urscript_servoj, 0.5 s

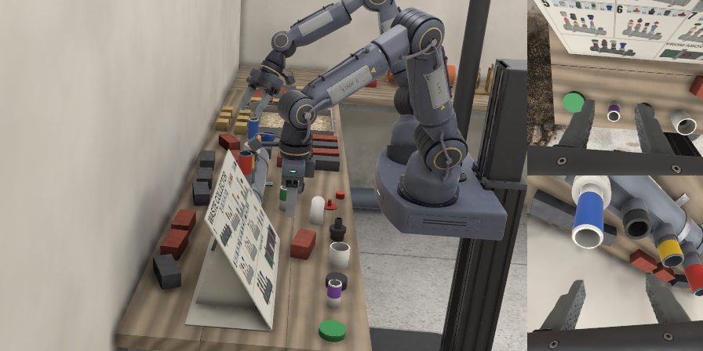R joints -18 28 -21 95 22 37 119, 568 -147 285, 39 37 -84, -69 72 0, 65. L joints 12 20 -22 89 -11 62 -27, 421 460 252, 0 0 -100, 0 -100 0, 43. Torso joints 563. Base. Camera 415 1753 859, 5 -92 -38, -100 -7 5
servoj([-0.3172, 0.4872, -0.3683, 1.6507, 0.3778, 0.6492, 2.0701]) # right
rq_move(104) # right
servoj([0.2041, 0.3564, -0.3828, 1.5522, -0.1902, 1.0756, -0.4795]) # left
rq_move(155) # left
set_torso([0.563])
set_base([0.000, 0.000, 0.0000])

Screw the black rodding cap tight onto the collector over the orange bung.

servoj([-0.3835, 0.6220, -0.2000, 1.6179, 0.2911, 0.8150, 1.7965]) # right
set_base([0.000, 0.000, -0.0005])
